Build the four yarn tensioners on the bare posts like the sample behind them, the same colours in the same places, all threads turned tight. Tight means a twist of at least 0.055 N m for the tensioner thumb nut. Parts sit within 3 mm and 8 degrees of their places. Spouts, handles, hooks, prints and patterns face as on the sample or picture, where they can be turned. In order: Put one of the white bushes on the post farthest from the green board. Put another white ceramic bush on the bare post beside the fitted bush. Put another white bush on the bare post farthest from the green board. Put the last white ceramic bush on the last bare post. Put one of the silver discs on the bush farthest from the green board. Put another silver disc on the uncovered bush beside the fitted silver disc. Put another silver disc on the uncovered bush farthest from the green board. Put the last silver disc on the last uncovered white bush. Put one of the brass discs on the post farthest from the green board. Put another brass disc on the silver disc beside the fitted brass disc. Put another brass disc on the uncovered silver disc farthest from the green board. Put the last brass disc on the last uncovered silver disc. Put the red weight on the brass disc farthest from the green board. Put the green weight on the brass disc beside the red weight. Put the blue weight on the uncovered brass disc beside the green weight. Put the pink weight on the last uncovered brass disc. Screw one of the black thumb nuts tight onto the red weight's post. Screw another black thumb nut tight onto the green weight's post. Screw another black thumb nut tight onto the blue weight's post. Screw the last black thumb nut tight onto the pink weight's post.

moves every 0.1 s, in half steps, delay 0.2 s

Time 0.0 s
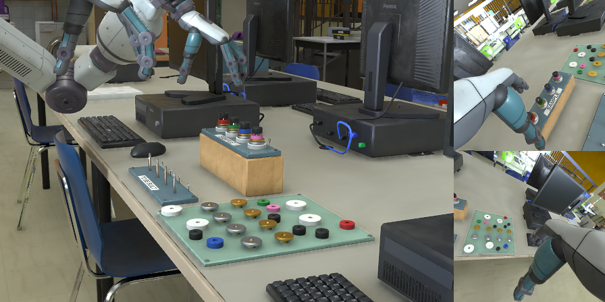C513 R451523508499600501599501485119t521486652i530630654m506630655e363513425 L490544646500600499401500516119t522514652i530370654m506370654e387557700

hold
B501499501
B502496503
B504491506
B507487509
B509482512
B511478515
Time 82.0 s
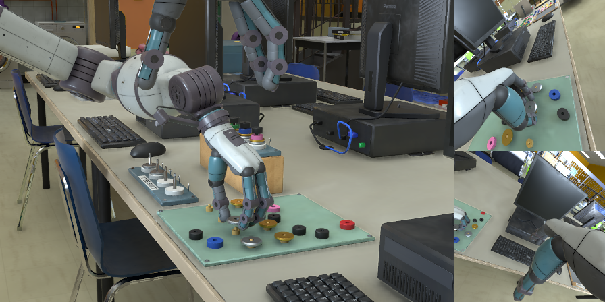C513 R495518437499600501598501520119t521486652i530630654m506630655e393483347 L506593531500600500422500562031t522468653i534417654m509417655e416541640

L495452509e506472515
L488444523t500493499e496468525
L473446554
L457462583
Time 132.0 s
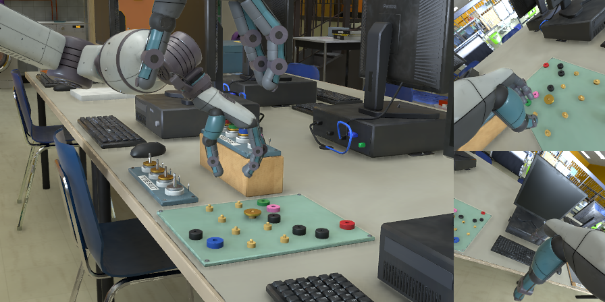C513 R495518437499600500598501520119t521486652i530630654m506630655e393483347 L506580563500600498401500486039t521472653i534412654m509412654e407536652

L522540473503466499500
L511536488503470499500
L505528496503476499500
L501518498502484501500
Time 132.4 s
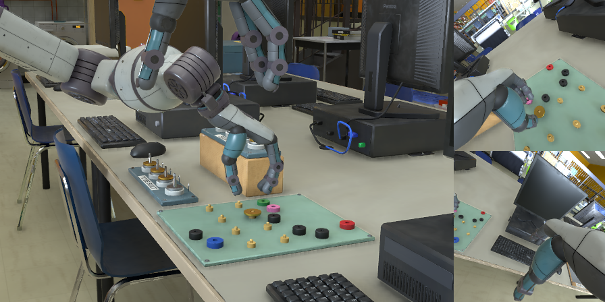C513 R495518437499600501598501520119t521486652i530630654m506630655e393484347 L514587554500600499409500459039t522472653i534412654m509412654e418545635

hold
L500502500
hold
hold
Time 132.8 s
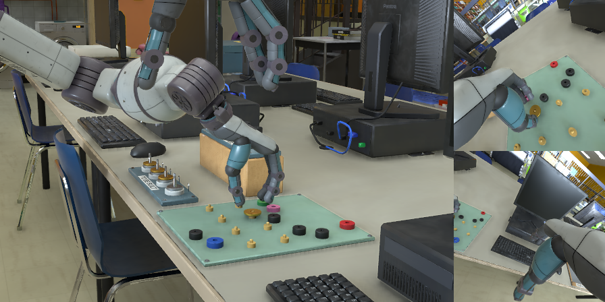C513 R495518437499600501598501520119t521486652i530630654m506630655e393483347 L514590554500600500413500450039t522472653i534412654m509412654e419547632

hold
L499512502e498500504
L497526501e495504502
L497532501e494510499
L498528499e492512498
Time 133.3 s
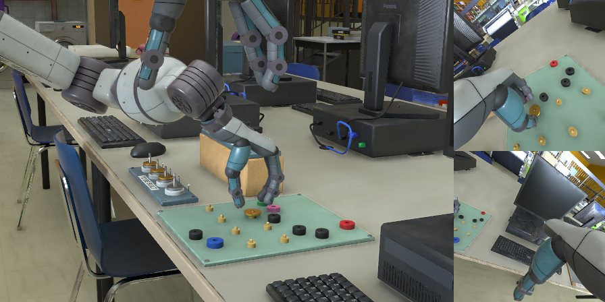C513 R495518437499600501598501520119t521486652i530630654m506630655e393483347 L514593554500600500413500451039t522472653i534412654m509412654e419547632

L498522499e494508499
L500512500
hold
L500504500
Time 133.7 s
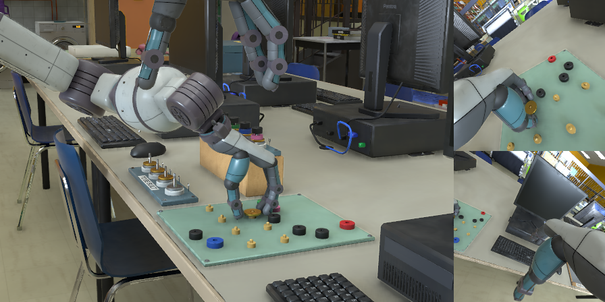C513 R495518437499600501598501520119t521486652i530630654m506630655e393483347 L514597554500600500413500451040t521472653i534412654m509412654e418548632

Lt500499500
hold
Lm500501500
Lt500496500i500503500m500504500
hold
Lt500496500i500503500m500504500
Lt500496500i500503500m500504500
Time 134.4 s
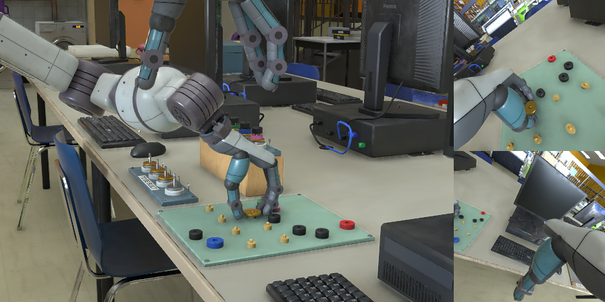C513 R495518437499600501598501520119t521486652i530630654m506630655e393483347 L514597554500600500413500451037t521471653i534414654m509415654e418549632

Lt500496500i500503500m500504500
Lt500495500i500503500m500504500
Lt500495500i500503500m500504500
Lt500499500i500504500m501500500
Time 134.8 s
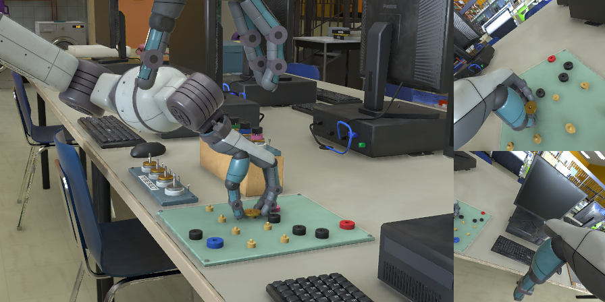C513 R495518437499600501598501520119t521486652i530630654m506630655e393483347 L514597554499600500413499451031t521470653i534417654m509419654e418549632

Lt500496499i500499500m500501499
Lt501492499i500501500m500502499
Lt501492498
Lm500503499
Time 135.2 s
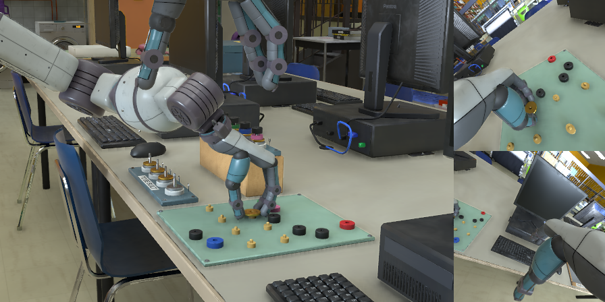C513 R495518437499600501598501520119t521486652i530630654m506630655e393483347 L514597554499600500413499451030t521469654i534418654m509420654e418548632

L502502501t500493498i499503499m500504499
L502500501t500493499
L500496500
L500490500
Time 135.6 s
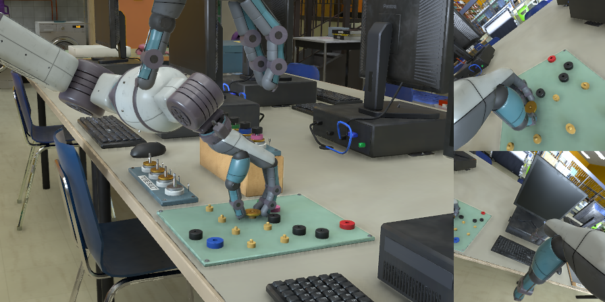C513 R495518437499600501598501520119t521486652i530630654m506630655e393483347 L514597554500600500413500451028t521468653i534418654m509420654e418549632

L500482500
L500478500
L500486500
L500494500
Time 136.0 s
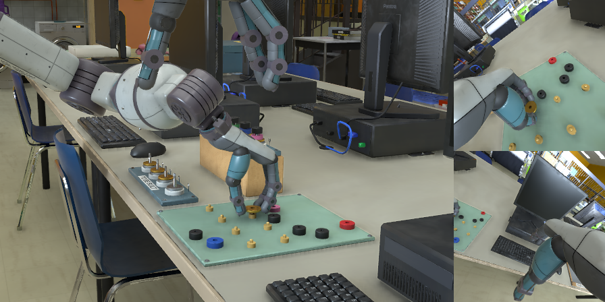C513 R495518437499600501598501520119t521486652i530630654m506630655e393483347 L514595554500600500413500451028t521468653i533418654m509420654e418548632

hold
hold
L500492500
L500484500
L500472500
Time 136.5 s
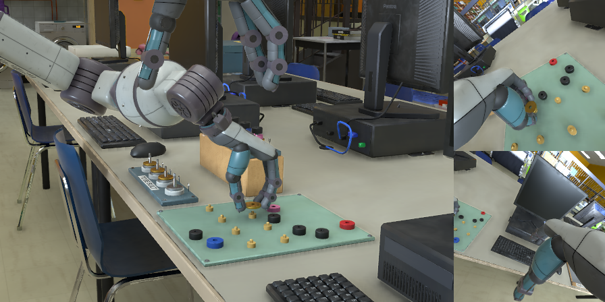C513 R495518437499600501598501520119t521486652i530630654m506630655e393483347 L514593554500600500413500451028t521468653i533418654m509420654e419547632

L496464503e506484510
L490456510500508500500e497476526
L479454518500518500500e484472542
L469460528500526500500
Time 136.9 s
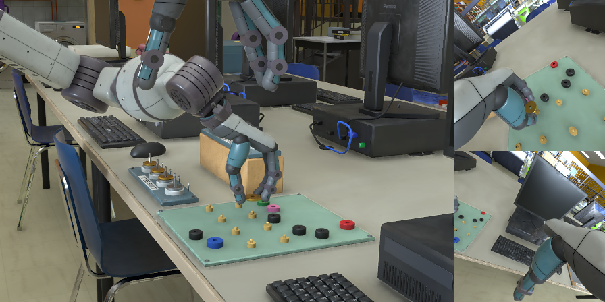C513 R495518437499600501598501520119t521486652i530630654m506630655e393483347 L514588554500600500413500451028t521468653i533418654m509420654e420546633

L459472537500532500500
L455484541499536502500
L452492542499536502500
L454496543499536502500
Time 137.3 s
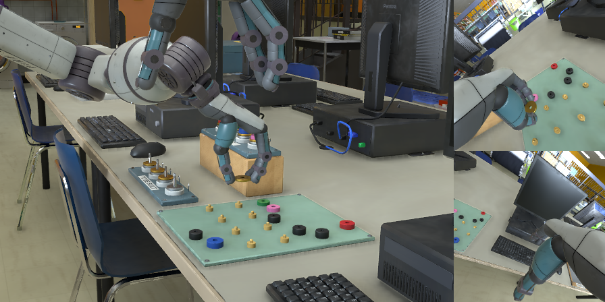C513 R495518437499600501598501520119t521486652i530630654m506630655e393483347 L506580560501600501405501470028t521468653i533418654m509420654e410539647

L452498542499536502500e431468567
L452498542497536501500e429466564
L452500542497536501500e429464559
L454500543499536502500e429462555
